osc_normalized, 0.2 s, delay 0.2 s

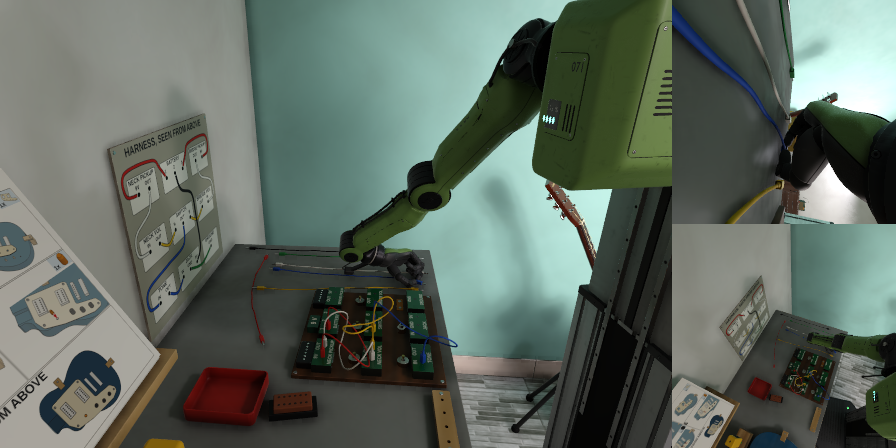R 173 -441 802, -63 50 -60, -68 -72 11, 0, tips 16 35 105, 19 57 107, 6 44 71, -10 40 63. Base. Camera 490 572 1412, -8 -92 -38, -100 9 -2

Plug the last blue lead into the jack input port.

[-0.001, 0.000, 0.022, 0.015, 0.021, -0.002, 1.00, 0.000, 0.000, 0.000, 0.000, 0.000, 0.000, 0.000, 0.000, -0.008, 0.000, 0.003, -0.010, 0.000, 0.000, 0.000]
